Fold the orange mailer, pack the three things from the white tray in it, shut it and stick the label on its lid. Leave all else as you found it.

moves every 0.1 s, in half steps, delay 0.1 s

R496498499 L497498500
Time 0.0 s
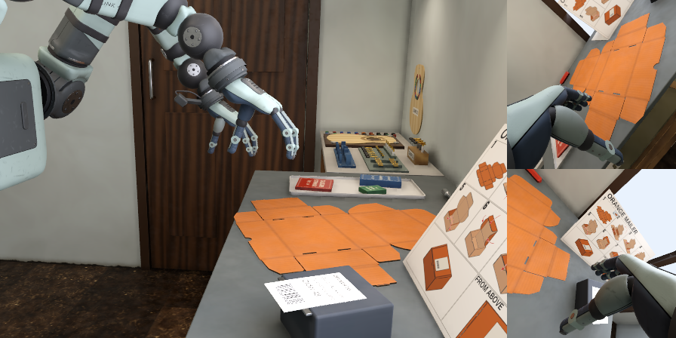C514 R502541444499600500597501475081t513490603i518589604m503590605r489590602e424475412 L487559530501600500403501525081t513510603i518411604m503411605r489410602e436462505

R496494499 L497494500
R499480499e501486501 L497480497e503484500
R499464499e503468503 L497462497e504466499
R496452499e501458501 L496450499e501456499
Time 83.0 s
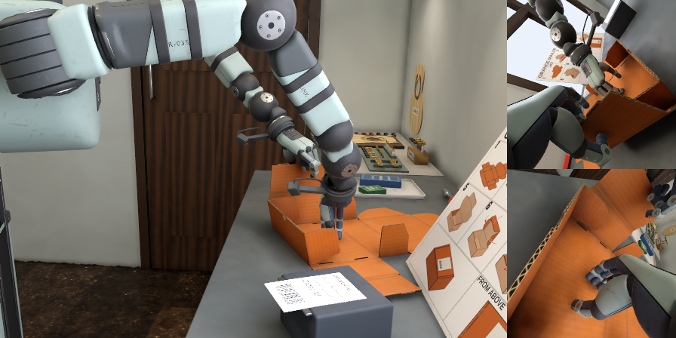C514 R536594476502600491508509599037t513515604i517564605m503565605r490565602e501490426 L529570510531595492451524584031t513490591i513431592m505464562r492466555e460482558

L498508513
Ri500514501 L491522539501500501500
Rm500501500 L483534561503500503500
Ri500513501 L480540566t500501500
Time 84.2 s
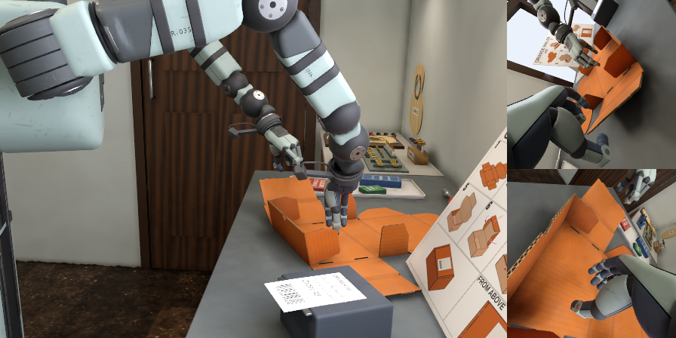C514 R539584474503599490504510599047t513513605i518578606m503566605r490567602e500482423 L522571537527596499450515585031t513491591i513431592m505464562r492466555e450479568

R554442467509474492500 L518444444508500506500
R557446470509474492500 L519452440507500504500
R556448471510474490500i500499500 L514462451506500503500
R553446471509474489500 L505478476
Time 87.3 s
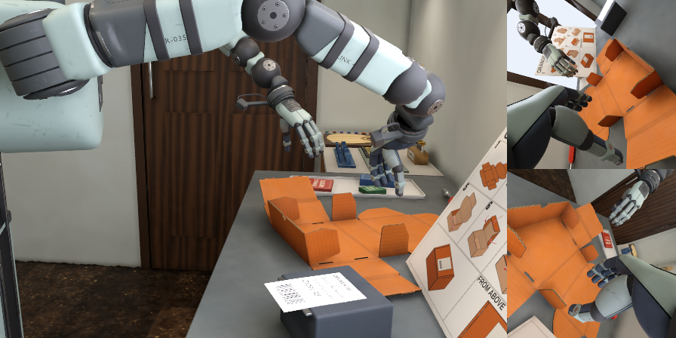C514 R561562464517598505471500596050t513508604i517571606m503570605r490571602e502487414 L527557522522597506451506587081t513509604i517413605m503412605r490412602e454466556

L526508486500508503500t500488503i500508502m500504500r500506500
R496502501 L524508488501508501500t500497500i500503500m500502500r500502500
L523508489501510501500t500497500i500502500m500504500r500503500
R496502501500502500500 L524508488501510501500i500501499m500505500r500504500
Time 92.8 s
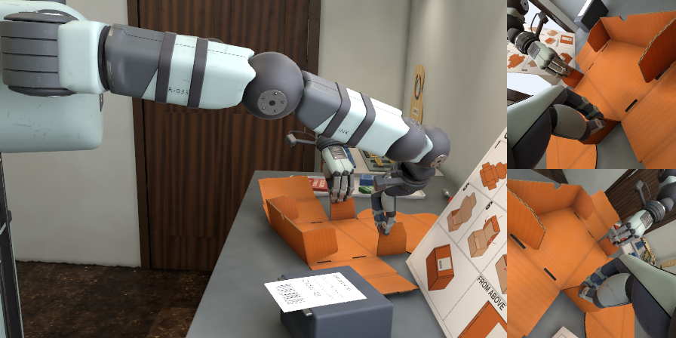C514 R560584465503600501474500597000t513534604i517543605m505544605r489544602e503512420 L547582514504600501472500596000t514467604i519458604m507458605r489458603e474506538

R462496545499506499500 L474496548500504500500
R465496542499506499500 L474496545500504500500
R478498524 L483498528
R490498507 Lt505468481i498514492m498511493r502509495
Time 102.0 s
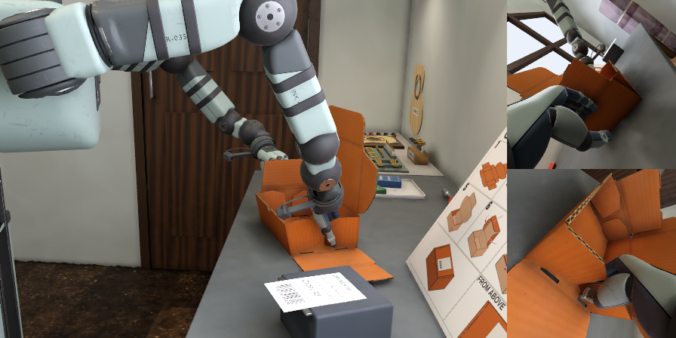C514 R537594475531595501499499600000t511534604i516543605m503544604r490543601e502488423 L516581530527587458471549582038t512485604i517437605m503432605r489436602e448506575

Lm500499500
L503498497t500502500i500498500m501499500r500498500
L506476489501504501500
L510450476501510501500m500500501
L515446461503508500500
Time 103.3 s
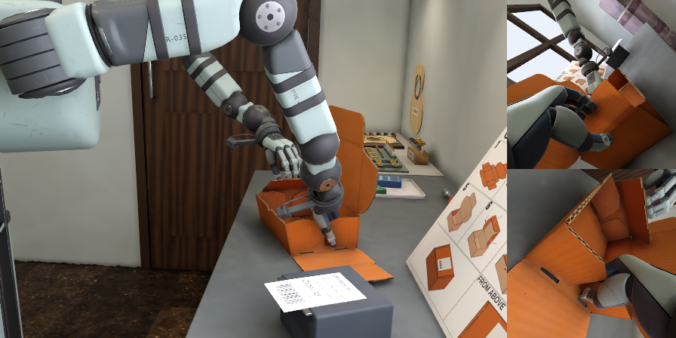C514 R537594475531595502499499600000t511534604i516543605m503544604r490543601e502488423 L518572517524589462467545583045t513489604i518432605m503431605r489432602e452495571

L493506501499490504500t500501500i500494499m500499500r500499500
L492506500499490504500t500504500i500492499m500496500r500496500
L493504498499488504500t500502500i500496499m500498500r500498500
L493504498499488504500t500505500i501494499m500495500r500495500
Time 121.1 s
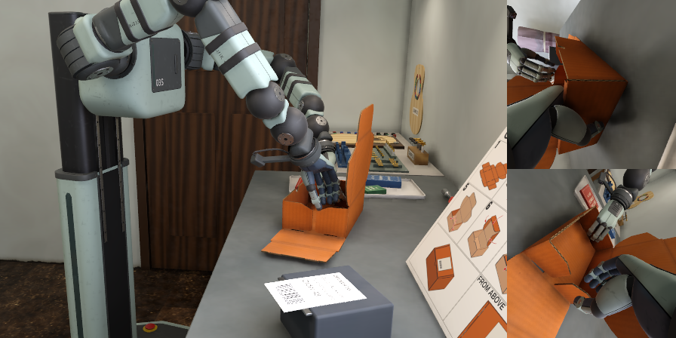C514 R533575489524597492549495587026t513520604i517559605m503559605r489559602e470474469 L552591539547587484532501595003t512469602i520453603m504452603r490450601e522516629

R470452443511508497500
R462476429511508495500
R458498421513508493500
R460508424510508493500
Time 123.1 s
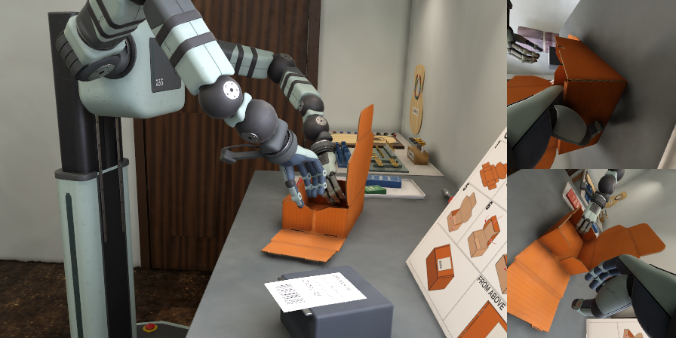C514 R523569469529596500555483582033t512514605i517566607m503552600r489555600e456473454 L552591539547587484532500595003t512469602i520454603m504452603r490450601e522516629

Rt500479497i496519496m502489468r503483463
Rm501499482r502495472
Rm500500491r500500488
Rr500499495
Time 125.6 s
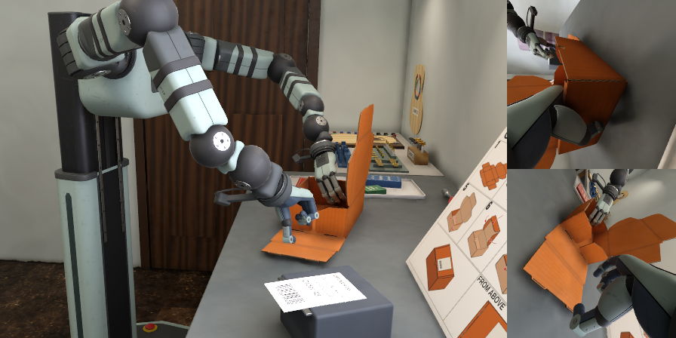C514 R521586462531595503555479581033t513508593i513571593m505536563r492534555e458489449 L552591539547587484531500595003t512469602i520454603m504452603r490450601e522516629

Rt500506498i500494498m500500499r500500499
Rt500498498i499503498m500500501r500500501
R500508500t500497499i500503498
R500524503500502500500i500504499
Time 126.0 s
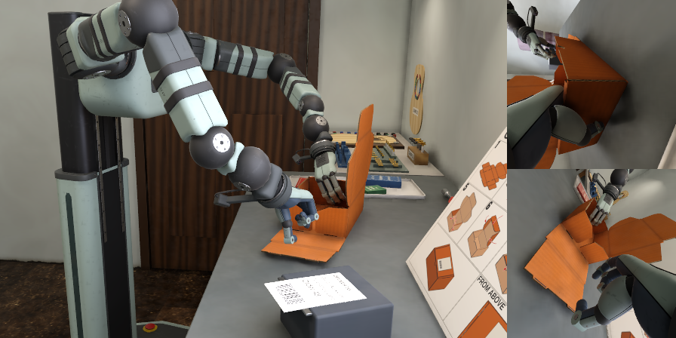C514 R521586462531595503555479581025t513514592i513565592m505537562r492534555e458490449 L552591539547587484531500595003t512469602i520454603m504452603r490450601e522516629

R500538503
R500542503503502500500
R499534501
R500516500500502500500
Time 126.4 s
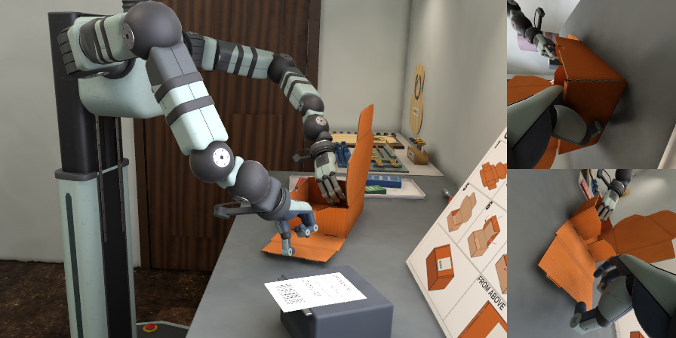C514 R521593463531595503556479580030t513510591i513569591m505536562r492534556e459496449 L552591539547587484532500595003t512469602i520454603m504452603r490450601e522516629

hold
R500500500
hold
R500506500
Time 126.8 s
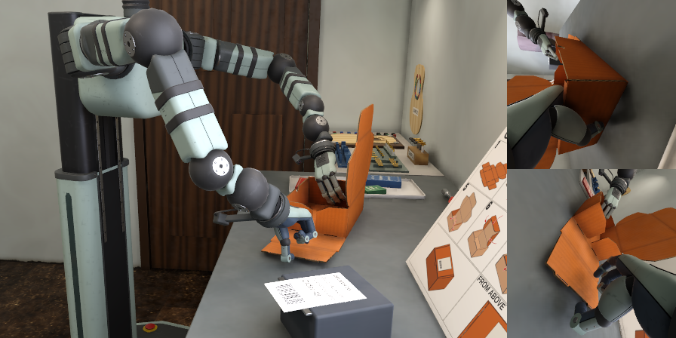C514 R521595463531595503556479580030t513510591i513569591m505536562r492534556e459497449 L552591539547587484532500595003t512469602i520454603m504452603r490450601e522516629

R501518501
R501522501
R501516501499498501500
hold
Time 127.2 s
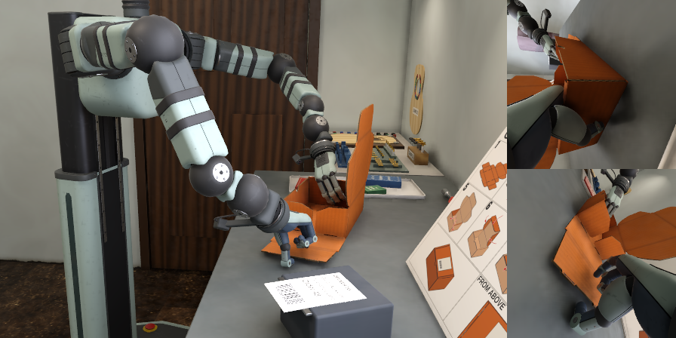C514 R521597463532595503556479580030t513510591i513569591m505536562r492534556e460500449 L552591539547587484531500595003t512469602i520454603m504452603r490450601e522516629

R500506500500500500500
R503504503
R506504509t500499500
R508504517
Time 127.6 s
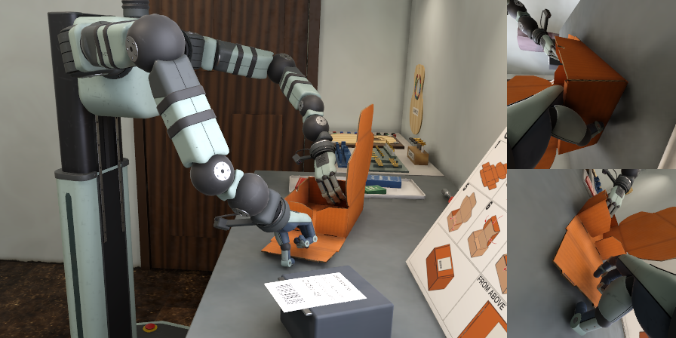C514 R521597463531595502556480580030t513510591i513569591m505536562r492534556e460499449 L552591539547587484531500595003t512469602i520454603m504452603r490450601e522517629

R508502520
R507502516
hold
hold
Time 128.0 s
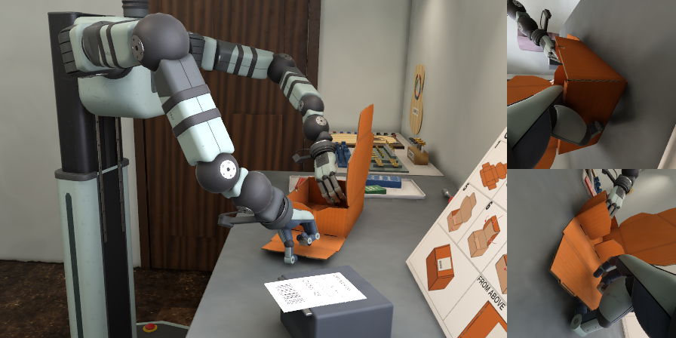C514 R522597467531595502556479580031t512509591i513569591m505536562r492534556e462499451 L552591539547587484531500595003t512469602i520454603m504452603r490450601e522517629

hold
R501504504
R503504509
Rt502501500
hold
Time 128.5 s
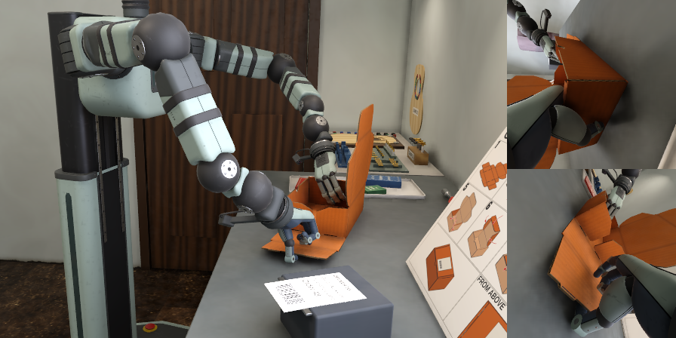C514 R523597467531595502556479580031t512509591i513569591m505536562r492534556e462499451 L552591539547587484531500595003t512469602i520454603m504452603r490450601e522517629

hold
R501502504
R504502507
R503502506
hold
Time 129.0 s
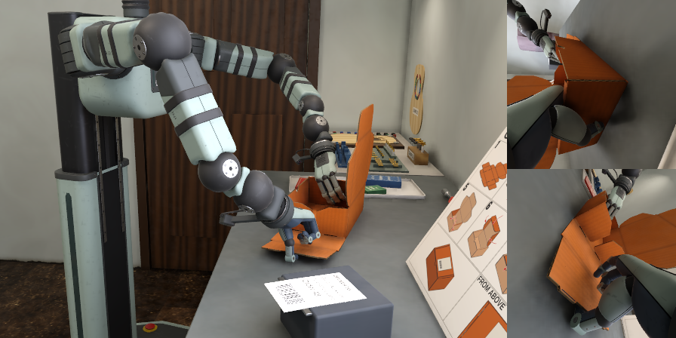C514 R523597468531595502556479580030t513510591i513569591m505536562r492534556e462499451 L552591539547587484531500595003t512469602i520454603m504452603r490450601e522517629

Rt501499500
hold
R503498503
R507474513501504501500
R514446526503506503500
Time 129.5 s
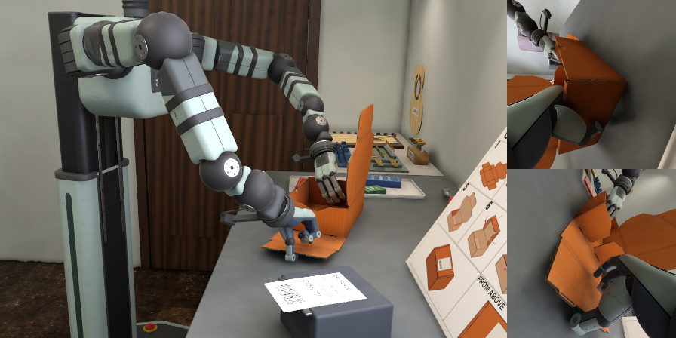C514 R523596469531595503556480580031t514509591i513569591m505536562r492534556e463498452 L552591539547587484531500595003t512469602i520454603m504452603r490450601e522517629

R519430540t500500499
R523428550501502499500
R526434556501502499500t499501499
R527442560504500499500t499501499
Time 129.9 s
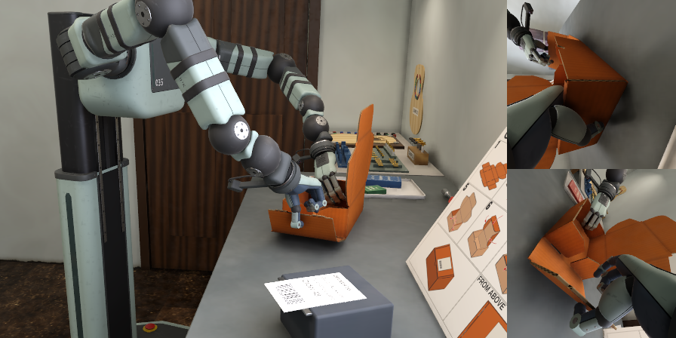C514 R527582477531595503559479578031t514509591i513569591m505536562r492534556e463486455 L552591539547587484531500595003t512469602i520454603m504452603r490450601e522516629

R527454563
R524466560503500497500
R516482537
hold
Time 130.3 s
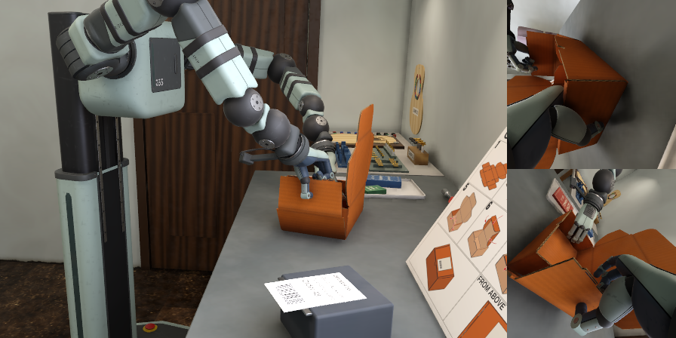C514 R533573490532595505558476578030t512510591i513569591m505536562r492534556e465477460 L552591539547587484532500595003t512469602i520454603m504452603r490450601e522517629

hold
hold
hold
R500504494
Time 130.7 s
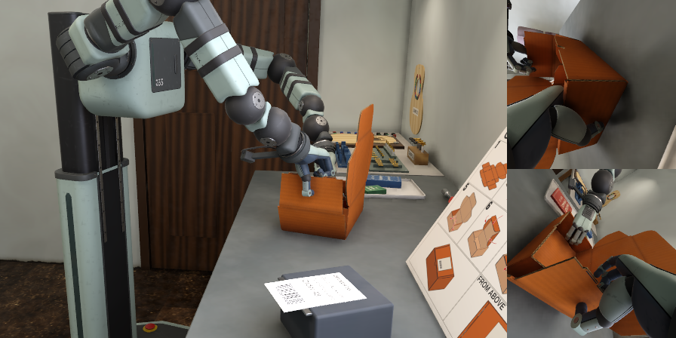C514 R533572491532595505558476578030t512510591i513569591m505536562r492534556e466477461 L552591539547587484531500595003t512469602i520454603m504452603r490450601e522517629

R489518469499500501500t501500500
R476532440497500503500
R470542429
R469542427497500503500
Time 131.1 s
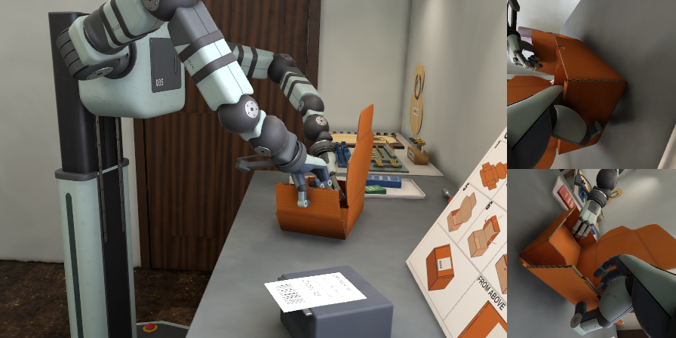C514 R529577482531595504558478578030t513510591i513569591m505536562r492534556e464479458 L552591539547587484532501595003t512469602i520454603m504452603r490450601e522517629

R470528426496500504500
R472508427496500504500e471508473
R478470449494500506500
R490432479493500507500
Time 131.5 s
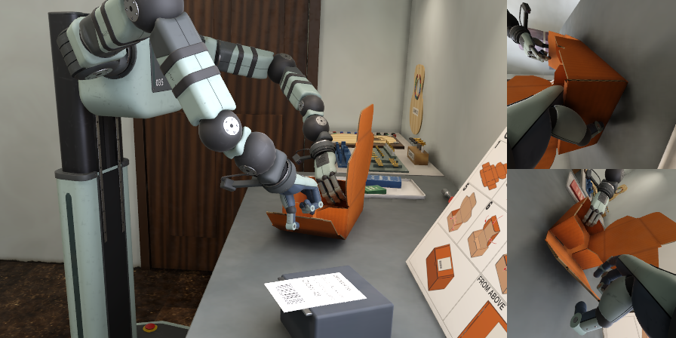C514 R523581466528596501559482579030t513510591i513569591m505536562r492534556e459484452 L552591539547587484532500595003t512469602i520454603m504452603r490450601e522516629

R503416506498494513500
R508424520505492517500
R508454514505494511500
R504484504
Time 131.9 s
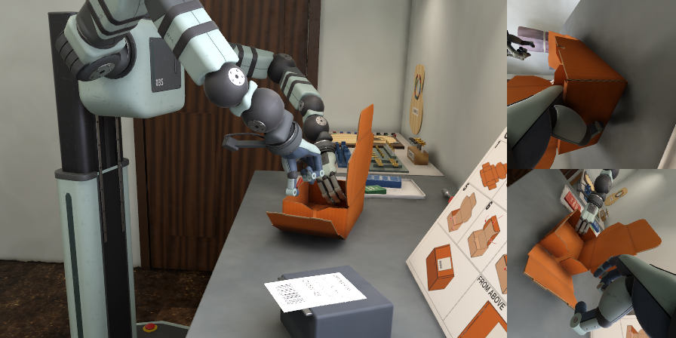C514 R523564468520598503557486581030t513510591i513569591m505536562r492534556e456470456 L552591539547587484532501595003t512469602i520454603m504452603r490450601e522516629

hold
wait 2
Rt500498503i500503504m500500503
Rt502493509i501509511m499504519r500499511
Rt500487512i502516512m498524537r498511534
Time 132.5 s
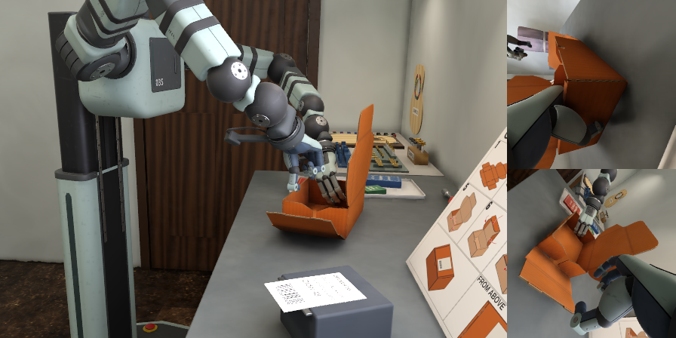C514 R523564468519598503557486581031t513510591i513570592m505536563r492534556e456470456 L552591539547587484532500595003t512469602i520454603m504452603r490450601e522516629

Rt498483510i503514509m499544538r497537545
Rt500487505i504510503m499545524r497552536
Rt500492500m500533507r499544515
Rt500497499m500517500r501526501
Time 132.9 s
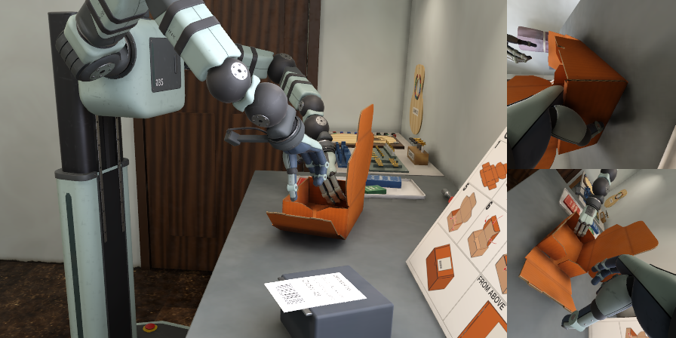C514 R523564468519598503557486581079t513492604i516589604m503578606r489572604e456470456 L552591539547587484531500595003t512469602i520454603m504452603r490450601e522516629

Rr501512498
hold
hold
R496504496503500500500t500502501i500499500m500498500r500498499
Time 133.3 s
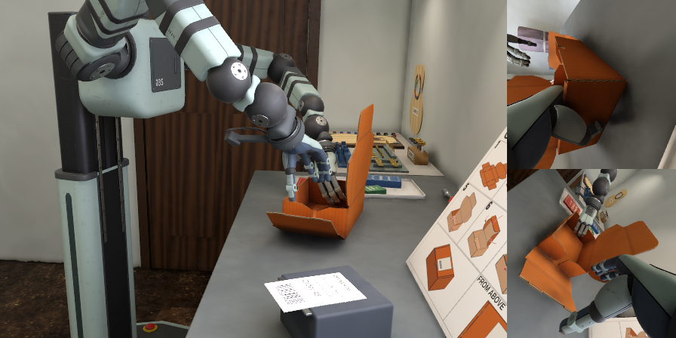C514 R523564468519598503557486581081t513489603i517587605m504589605r490590603e456470456 L552591539547587484531500595003t512469602i520454603m504452603r490450601e522516629

R493506493507500499500t500505501r500499500
R493508490509500497500i500498500m500499500r500496500
R493506490507500496500t500511502i500499500m500499500r500495500
R493506490506500497500t500503500i500503499m500498500r500499500
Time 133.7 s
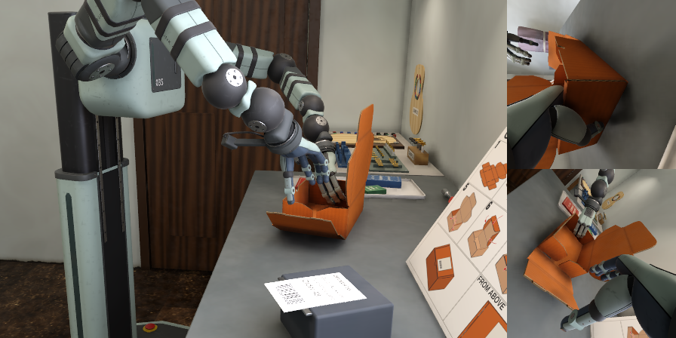C514 R522565467520598507557482581079t513493604i517583606m504588605r490588602e454473453 L552591539547587484531500595003t512469602i520454603m504452603r490450601e522516629

R494508491507500499500t500504500i501501499m500495500r500498500
R493508493507500499500m500494500r500496500
R493506493507500499500t500503500i500499499m500495500r500496500
R493506490509500497500t500504500i500497498m500495500r500496500
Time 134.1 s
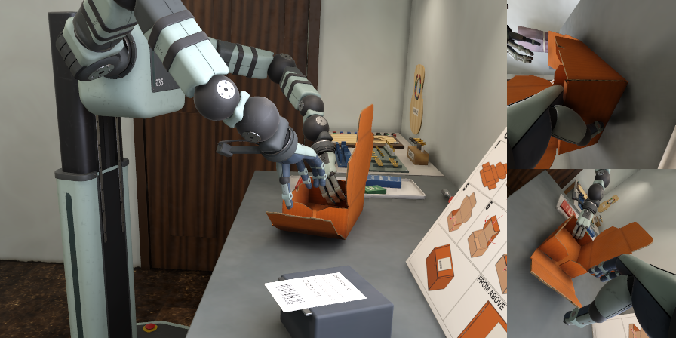C514 R520566465522597512556477580070t513499604i518580607m504584605r490584602e453476450 L552591539547587484531500595003t512469602i520454603m504452603r490450601e522516629

R493508490507500496500t500505500i500497498m500495500r500496500
R492508491506500497500t500505500i500502499m500495500r500496500
R493508493507500499500t500505500i500511498m500495500r500496500
R494506491509500497500t500504500m500495500r500495500
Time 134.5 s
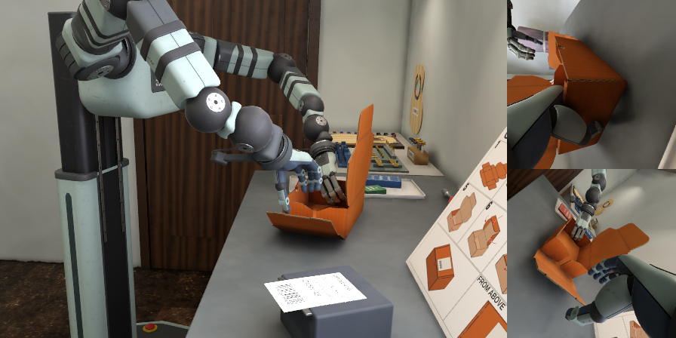C514 R518568463524596517556472578061t513504604i518577606m504578605r490579602e450480447 L552591539547587484531500595003t512469602i520454603m504452603r490450601e522516629

R493508493507500499500t500505500i500506499m500495500
R493508493506500497500t500504500m500495500r500495500
R493508493506500497500t500504500m500495500r500495500
R493508493507500499500t500504500m500495500r500495500
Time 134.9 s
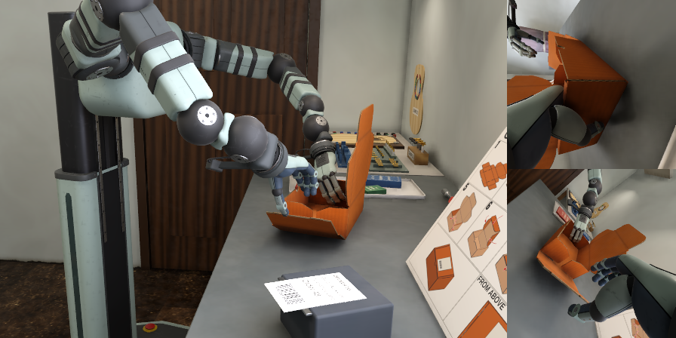C514 R517569462526594522555467576058t513509604i518587605m504572605r490574602e448484445 L552591539547587484531500595003t512469602i520454603m504452603r490450601e522516629

R496508493509500497500t500504500m500495500r500495500
R496508493507500496500m500495500r499495500
R494508494506500497500t499503500m500495500r499495500
R496510496506500497500t499503500m500495500r500495500
